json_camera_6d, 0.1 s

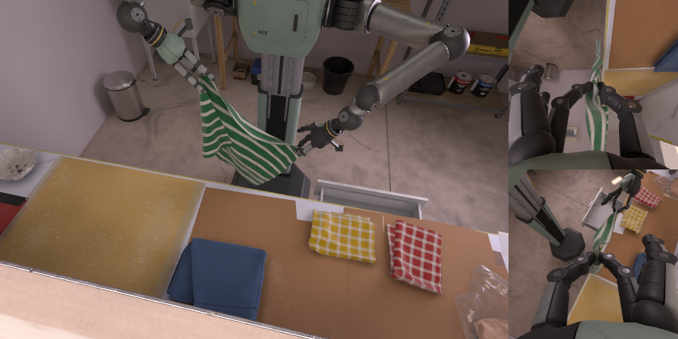R -163 -303 968, 65 38 66, 30 67 -68, 0, tips 0 -5 144, 23 78 145, 0 7 148, -23 87 141. L 163 -77 1148, -57 35 74, -33 73 -60, 0, tips 0 10 146, 23 -78 145, 0 -7 148, -23 -78 145. Base. Camera 1979, 1 -61 -79
{"right": {"position": [-0.163, -0.303, 0.968], "rotation": [0.701, -0.638, -0.319, 0.303, 0.672, -0.676], "gripper": 0.000, "thumb": [0.000, -0.005, 0.144], "index": [0.023, 0.078, 0.145], "middle": [0.000, 0.007, 0.148], "ring": [-0.023, 0.087, 0.141]}, "left": {"position": [0.163, -0.077, 1.148], "rotation": [0.748, 0.591, 0.302, -0.333, 0.727, -0.600], "gripper": 0.000, "thumb": [0.000, 0.010, 0.146], "index": [0.023, -0.078, 0.145], "middle": [0.000, -0.007, 0.148], "ring": [-0.023, -0.078, 0.145]}, "base": [0.000, 0.000, 0.000]}

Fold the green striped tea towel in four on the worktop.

{"right": {"position": [-0.175, -0.300, 0.977], "rotation": [0.721, -0.591, -0.360, 0.228, 0.694, -0.683], "gripper": 0.000, "thumb": [0.000, 0.018, 0.130], "index": [0.023, 0.078, 0.145], "middle": [0.000, -0.033, 0.121], "ring": [-0.023, 0.088, 0.140]}, "left": {"position": [0.169, -0.084, 1.135], "rotation": [0.793, 0.550, 0.260, -0.302, 0.727, -0.617], "gripper": 0.000, "thumb": [0.000, -0.016, 0.130], "index": [0.023, -0.078, 0.145], "middle": [0.000, 0.032, 0.121], "ring": [-0.023, -0.079, 0.144]}, "base": [0.000, 0.000, 0.000]}
